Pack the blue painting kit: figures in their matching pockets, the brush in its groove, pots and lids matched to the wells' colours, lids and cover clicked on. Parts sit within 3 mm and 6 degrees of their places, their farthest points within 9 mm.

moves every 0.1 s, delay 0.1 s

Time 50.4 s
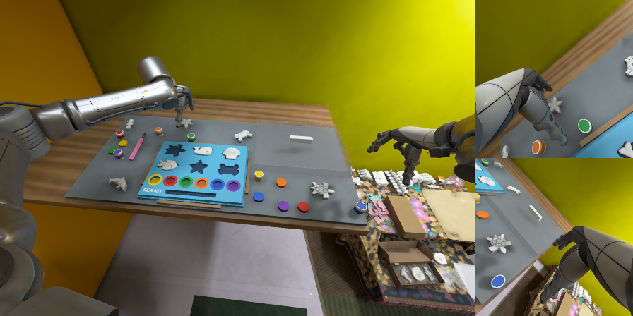C546 R604608350500600503477498597104t509490633i526612635m506613635r489543571e653552249 L453619423500600500478500402071t509510633i516392636m507453582r489457571e391569332 E515546

L497504508t501493501i500505500
L495506512t502490500i500509500
L493508515t502490500i500510500
L492510517t502490500i500510499
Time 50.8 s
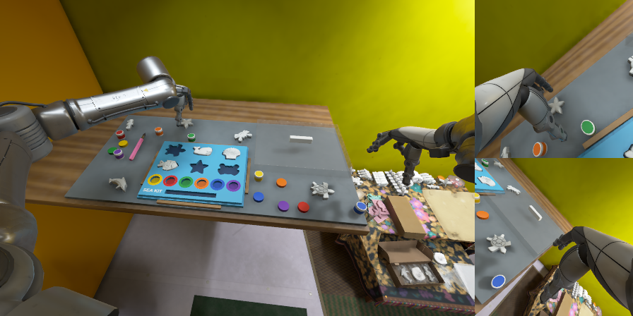C546 R604608350500600503477497597104t509490633i526612635m506613635r489543571e653552249 L451620426500600500478500402059t510501634i516399636m507453580r489457571e393570333 E515546

L491512518t502490497i500510495
L491513518500500501500t502490493i500510491
L492512517t503490490i500510489
L494511515t502492492i500504495
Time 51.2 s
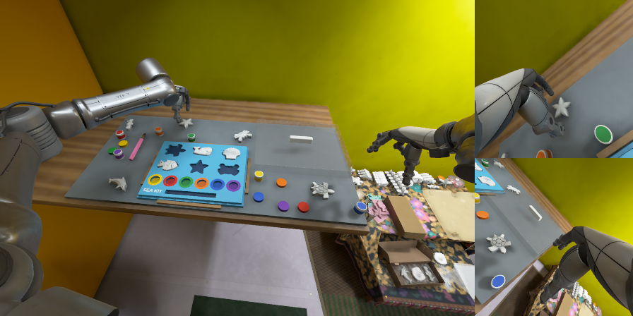C546 R604608350500600503477497597104t509490633i526612635m506613635r489543571e653552249 L448624432500600500478500402038t513487629i516413629m507453580r489457571e397571335 E515546

L494510513t501496496i500504497
L496508509t501498498
L498505505
Lt500499500i500499500
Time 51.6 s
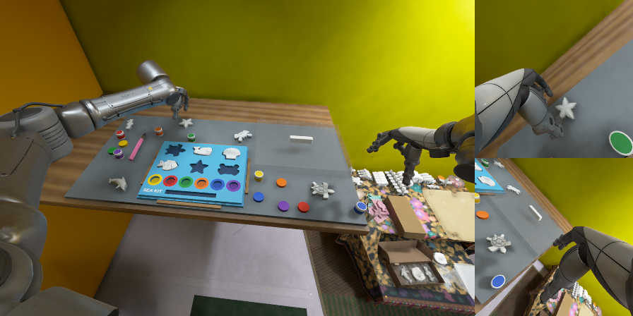C546 R604608350500600503477498597104t509490633i526612635m506613635r489543571e653552249 L445627436500600500478500402030t514482623i516418624m507453580r489457571e399573336 E515546

Lt500498501i501504499m500500499r500500499
Lt500500499i500500499m500500499r500500501
L500508502t500497499i500503500m499500500
L500518502i500504501m500500501r500500501e493502495
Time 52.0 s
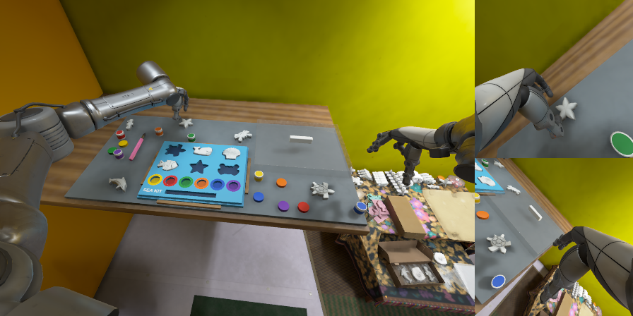C546 R604608350500600503477497597104t509490633i526612635m506613635r489543571e653552249 L445627437500600500478500402028t515480623i517420623m507453580r489457571e399573336 E515546

L500524502t501496500e494505494
L500523501i501505500e495506496
L501519501t501496500i501506500
L500515502t501496500
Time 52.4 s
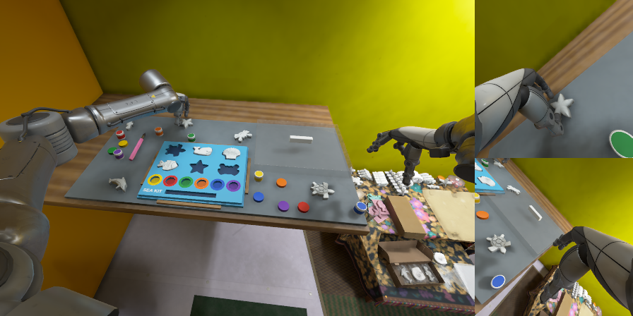C546 R604609350500600503477498597104t509490633i526612635m506613635r489543571e653552249 L445636436499600500478500402021t515477622i517425624m507453581r489457572e401577336 E515546

L500510502t501495500i501505500
Lt501495500i501505500
Lt500499500i500501500
Lt500495498i500506497m500500498r500500498
